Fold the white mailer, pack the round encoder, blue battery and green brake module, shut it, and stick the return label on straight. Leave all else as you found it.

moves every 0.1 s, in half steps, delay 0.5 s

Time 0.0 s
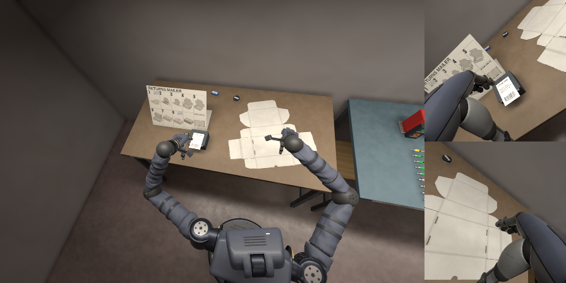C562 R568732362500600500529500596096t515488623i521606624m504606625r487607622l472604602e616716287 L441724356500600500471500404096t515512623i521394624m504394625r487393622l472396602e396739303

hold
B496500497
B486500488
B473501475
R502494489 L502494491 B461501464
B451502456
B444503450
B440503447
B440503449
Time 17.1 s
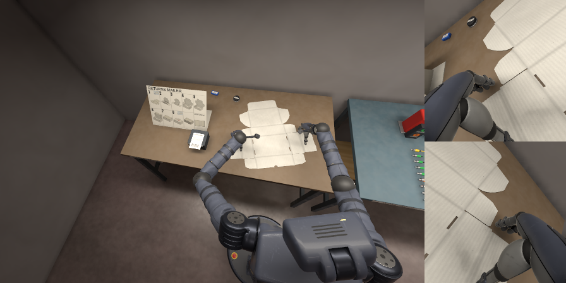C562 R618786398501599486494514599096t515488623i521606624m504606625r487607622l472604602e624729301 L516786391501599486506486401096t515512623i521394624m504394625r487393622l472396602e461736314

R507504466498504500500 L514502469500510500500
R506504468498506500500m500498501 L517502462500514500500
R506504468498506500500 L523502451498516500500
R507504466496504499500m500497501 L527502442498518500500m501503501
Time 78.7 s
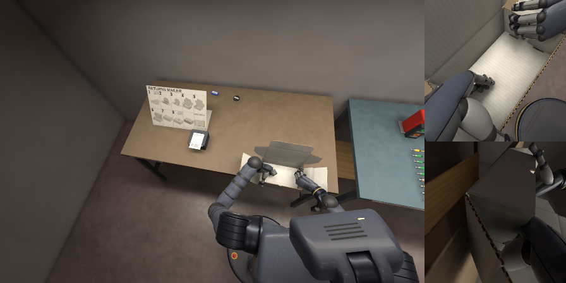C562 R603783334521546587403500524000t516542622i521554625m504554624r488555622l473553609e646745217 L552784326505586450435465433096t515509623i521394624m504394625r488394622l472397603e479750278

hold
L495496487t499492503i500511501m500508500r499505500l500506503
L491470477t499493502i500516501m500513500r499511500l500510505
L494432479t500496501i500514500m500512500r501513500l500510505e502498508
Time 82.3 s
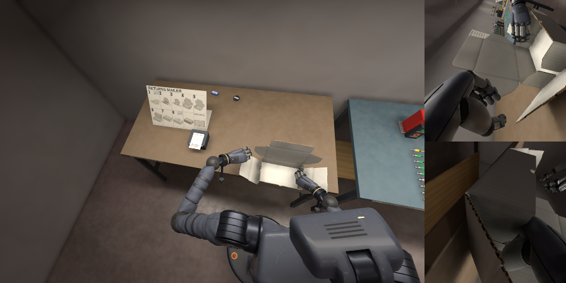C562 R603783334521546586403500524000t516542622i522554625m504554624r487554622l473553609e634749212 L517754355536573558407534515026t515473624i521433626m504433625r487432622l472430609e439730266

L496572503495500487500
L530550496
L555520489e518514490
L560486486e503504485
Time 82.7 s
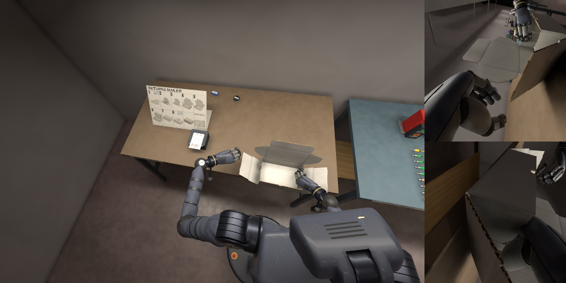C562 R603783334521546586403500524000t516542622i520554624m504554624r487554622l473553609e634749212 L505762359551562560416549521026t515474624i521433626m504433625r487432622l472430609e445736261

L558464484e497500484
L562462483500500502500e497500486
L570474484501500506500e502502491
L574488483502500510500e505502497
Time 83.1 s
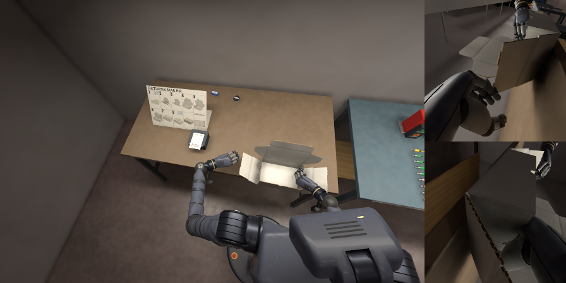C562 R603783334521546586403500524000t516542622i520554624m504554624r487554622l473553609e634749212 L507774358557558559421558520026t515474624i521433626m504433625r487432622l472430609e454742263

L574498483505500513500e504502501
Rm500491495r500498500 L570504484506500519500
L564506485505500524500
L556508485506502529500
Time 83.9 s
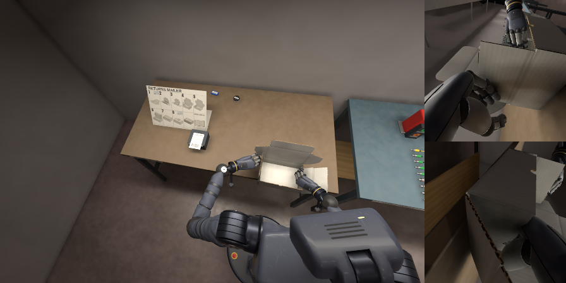C562 R603783334521546586403500524000t516542622i520554624m504554624r487554622l473553609e634749212 L536767351547564561413544521026t515474624i521433626m504433625r487432622l472430609e455743260

L516546497506500529500i502492501
L504558499504502522500i502491502
L496568499499502515500t500502500i503487503m500498500r500498500l500498500
L495556503489500506500i502494501
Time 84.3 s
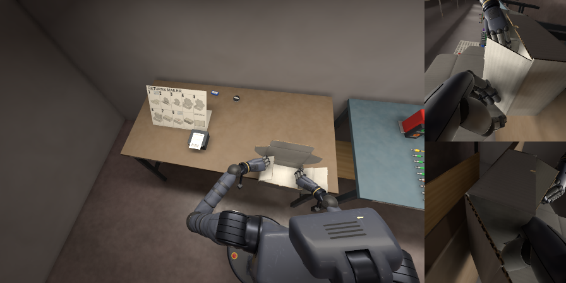C562 R603783334521546586403500524000t516542622i520554624m503554624r487554623l473553609e634749212 L545769349531569565405521523023t515474624i520438624m504433625r487432622l472430609e455742266

L496538501480500500500i501499500
L499528496473502497500i500501499
L501522494471502498500i500503499e508500521
L503522493473500509500i500504499
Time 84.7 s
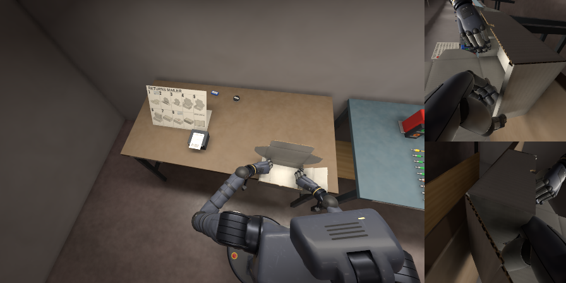C562 R603783334521546586403500524000t516542622i520554624m503554624r488554623l473553609e634749212 L547778348519570569403502524028t515474624i521428626m504433625r487432622l472430609e460745267

L503522493478500521500i499504500
L501514496487500517500i499504500
L500506500495500507500i499504500
Lm501501500
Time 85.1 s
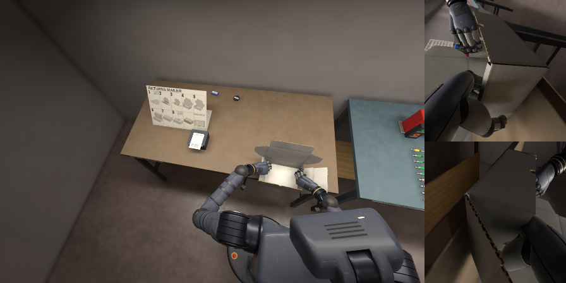C562 R603783334521546586403500524000t516542622i520554624m503554624r488554623l473553609e634749212 L547786347520580557403507524033t515475624i522425626m504430625r487430622l472428609e461745270

Li500503500m500501500
Lt500497500i500502500m500503500r500504500l500503500
L500500502t500495500i500501500m500510500r500505500l500510500
L496500503m500505500r500505500l500505500
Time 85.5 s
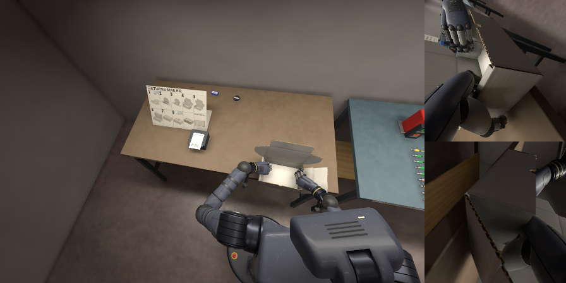C562 R603783334521546586403500524000t516542622i520554624m503554624r488554623l473553609e634749212 L547790345511588545403500524031t515475624i521429626m504430625r487430622l472428609e464746275

L495500503498500500500t500496500m500499500r500506500l500506500
L495502503t500496500r500506500
L495502503498500500500t500496500r500502500
Rt504527485i500477487m501492496 L495502503t500498499i500503499m500502499r500502499l501500500
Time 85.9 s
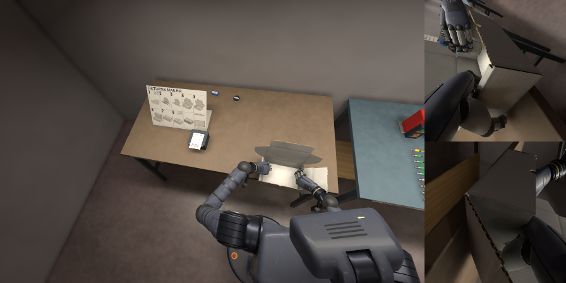C562 R603783334521546586403500524000t516542622i520554624m503554624r488554623l473553609e634749212 L547790345511588545403500524028t515474624i521430626m504432625r487432622l472430609e465746275

Lt501488496i500509498m500506498r501504499
Lt502475490i499516496m500510497r501506498
Lt503472487i499517495m500510497
Lt504472485i499514494m500508497r500506498
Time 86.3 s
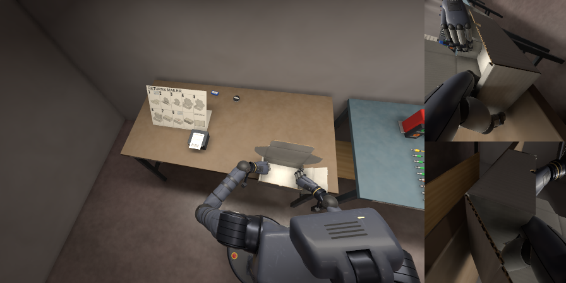C562 R603783334521546586403500524000t516542622i520554624m503554624r488554623l473553609e634749212 L546790345511589544403500524022t515469624i521431626m504433626r487437622l472437610e464745276

Lt504474486i500513495
Lt504473486i500514495m501508497l500502500
Lr501506498
hold
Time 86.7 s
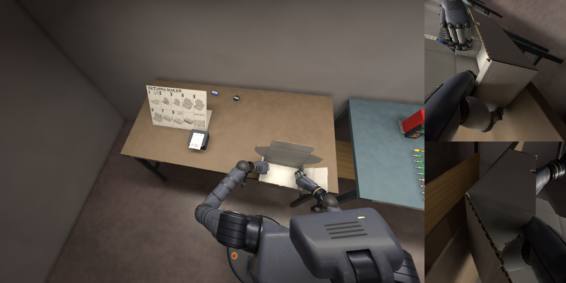C562 R603783334521546586403500524000t516542622i520553624m504554624r488554623l473553609e634749212 L544790346511589544403500524005t516459622i520440624m504439624r488439621l473437610e463745276

Lt504472485i499514494m500508497l500501500
Rt503522490i500482491m501494497r500497499
Rt501509497i500493497m500498499r500499500
Rt500499500i500501500m500501500r500501500l500501500
Rt500498500i500502500m500502500r500502500l500502500
Rt500497500i500503500m500503500r500503500l500504500
R500510500t500497500i500504500m500504500r500504500l500505500
Rt500491501i500508501m500508501r501511499l500512500
Ri501507501m500507501r500508499l499510500
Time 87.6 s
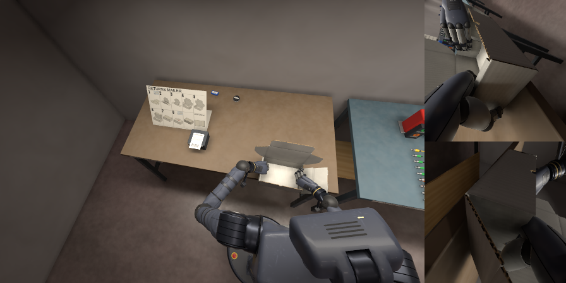C562 R603783334521546586403500524000t515541622i519554624m504554624r487554623l473553609e634749212 L545790346511589544403500524004t516459622i521441624m504440624r488440621l473439610e463745276

Rt500493502m500505501r500506499l500508500
Rt500497501i501502500l500503500
Rm500501500
Rt500499500
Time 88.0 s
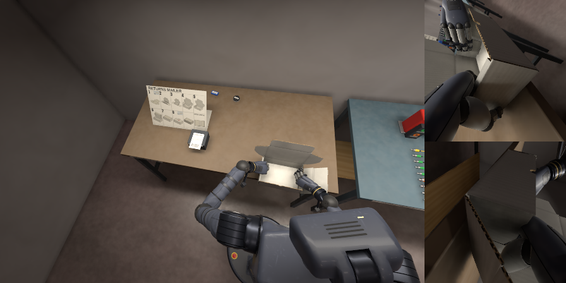C562 R603783334521547586403500524005t515538622i520557624m504558624r487557623l473557609e634749212 L545790346511589544403500524004t516459622i521441624m504440624r488440621l473439610e463745276

R500506502t500497500i500503500m500503500r500502500l500502500
R500486498e493500493
R499462496e485502487
R501446496500500508500e490500492 Lt504473486m500509496
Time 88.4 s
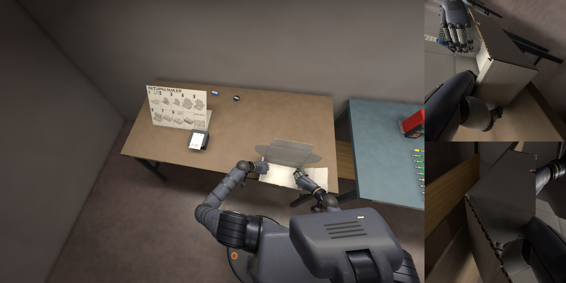C562 R603784334521547586403500524021t515529624i521565625m504565625r487566622l472568609e633749212 L545790346511589544403500524004t516459622i521441624m504440624r488440621l473439610e463745276

R503444495491500518500e498500500 L498498500500500500500
R507448496484502524500e506500509
R514452497483502526500e515498513 L500500500
R525452495486500523500e531492510
R541452492490498520500e544486504
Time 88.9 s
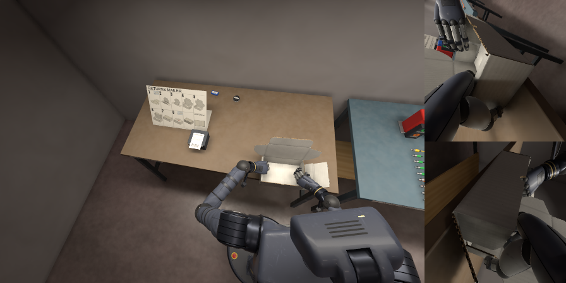C562 R603778333521547586403499524026t515526624i521567625m504568625r487568622l472570609e632750210 L545790346511589544403500524003t517458622i521440624m504440624r488441621l473439610e464745276

R564452485492498520500e558476496
R584450481494498520500e571464488 Lt502474486r500503499
R593456477495498517500e568460482
R597468476495498517500e551464482
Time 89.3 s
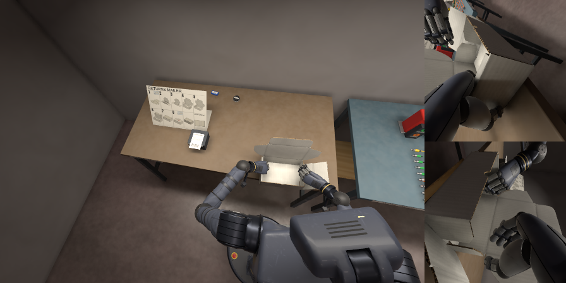C562 R605767332512559580405485525027t515526624i521567625m504568625r487568622l472570609e633750212 L545790346511589544403500524003t517458622i521440624m503440624r488441621l473439610e464745276

R591492478498498521500e523480483
R582514480503498526500
R566538483506500527500
R551556488507500527500
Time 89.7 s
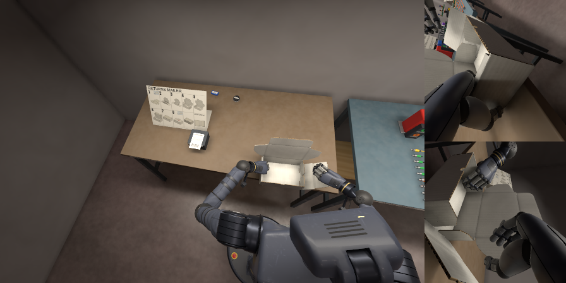C562 R620756328501565576407472525027t515526624i521567625m504568625r487568622l472570609e646744211 L545790346511589544403500524003t517458622i521440624m503440624r488441621l473439610e464745276

R529570492506500521500
R508574498503502514500 Lt501474486m501509495
R483554505502502508500
R461528510
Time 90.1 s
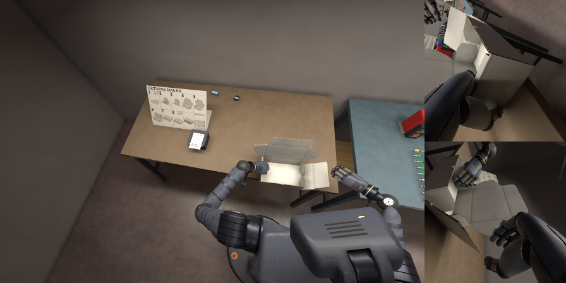C562 R639756323489564576413456523027t515526624i521567625m504568625r487568622l472570609e652739207 L545790346511589544403500524003t517458622i521440624m503440624r488441621l473439610e464745276

R449500512
R447478513
R442472514500500498500
R438476517499500496500
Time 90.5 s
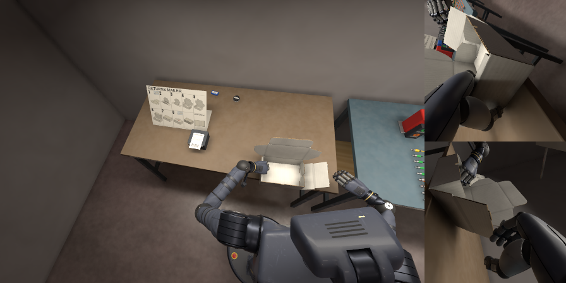C562 R643770322480558579421443522027t515526624i521567625m504568625r487568622l472570609e644745210 L545790346510589544403500524003t516458622i521440624m504440624r487441621l473439610e464745276

R435484519498500492500e498500500
R435492519498500490500e499502504
R436500517495498487500e496504509
R438504517495498483500e496504513
